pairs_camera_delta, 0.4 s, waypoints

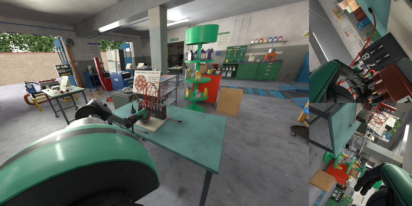R 539 197 -28, 75 1 66, -64 -23 73, 24, tips 15 27 124, 23 66 126, 6 67 125, -10 40 66, -21 39 60. L -92 75 912, -3 -35 94, -99 11 1, 9, tips 14 -34 124, 24 -58 125, 7 -58 125, -10 -43 56, -22 -42 51. Base. Head 60 22. Camera 1387, -6 -91 -41

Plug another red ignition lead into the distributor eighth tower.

R: position x=+0 y=+0 z=+1 grip=+1 thumb thumb_x=+0 thumb_y=+0 thumb_z=+0 ring ring_x=+0 ring_y=+0 ring_z=-1 little little_x=+0 little_y=+0 little_z=+0 | L: position x=+0 y=+10 z=+6 rotation rx=-2.5 ry=+1.6 rz=-1.9 grip=-9 thumb thumb_x=+5 thumb_y=-32 thumb_z=-14 index index_x=-3 index_y=+15 index_z=-6 middle middle_x=-1 middle_y=+17 middle_z=-9 ring ring_x=+0 ring_y=+1 ring_z=+1 little little_x=+1 little_y=+0 little_z=+0 | base forward=+0 left=+0 turn_left=+0.0 | head pan=-0.1 tilt=+0.0
